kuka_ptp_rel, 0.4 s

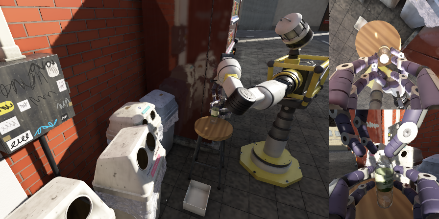R joints 54 -8 -90 99 -5 -23 145, 384 546 692, 10 99 -3, 99 -10 0, 64, tips 29 -44 235, 29 45 234, -29 45 234, -29 -45 234. L joints 12 95 16 138 113 -103 -156, 373 528 793, 0 0 -100, 89 -45 0, 45, tips 29 35 235, 29 -35 234, -29 -35 234, -29 36 235. Torso joints 336. Camera -320 1735 1440, 66 -57 -48, -66 -75 -1

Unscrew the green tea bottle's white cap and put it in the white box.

R: GRIP(56.3)
R: SET_thumb({thumb_x 0.0, thumb_y -0.1, thumb_z -0.9})
R: SET_index({index_x 0.0, index_y 1.6, index_z 0.0})
R: SET_middle({middle_x 0.0, middle_y -3.9, middle_z -0.1})
R: SET_ring({ring_x 0.0, ring_y 5.0, ring_z -0.1})
L: PTP_REL {A1 -0.25, A2 -0.44, A3 -0.39, A4 0.32, A5 -0.73, A6 0.16, A7 0.15}
L: GRIP(45.4)
